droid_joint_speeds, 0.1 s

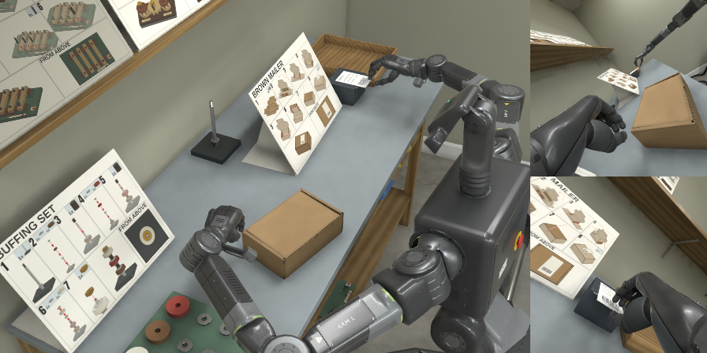R joints 67 79 -65 55 161 -32 -79, 582 -650 95, 64 7 -77, 76 8 64, 15, tips 15 32 124, 21 61 125, 4 61 125, -12 62 122, -27 64 110. L joints 73 68 -57 94 135 -58 -58, 501 242 138, 17 -47 -87, -29 82 -50, 3, tips 15 -38 124, 21 -55 125, 4 -56 125, -12 -56 122, -28 -58 109. Torso joints 224. Base. Camera -193 1035 1177, 47 -61 -64, -82 -58 -4

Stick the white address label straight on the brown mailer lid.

[0.11, -0.29, 0.01, -0.34, -0.16, -0.08, 0.01, 0.85, 0.000, 0.000, 0.000, 0.000, 0.000, 0.000, 0.000, 0.000, 0.000, 0.000, 0.000, 0.000, 0.000, 0.000, 0.000, 0.00, 0.00, 0.00, 0.00, 0.00, 0.00, 0.00, 0.97, 0.000, 0.000, 0.000, 0.000, 0.000, 0.000, 0.000, 0.000, 0.000, 0.000, 0.000, 0.000, 0.000, 0.000, 0.000, 0.000, 0.000, 0.000, 0.00]
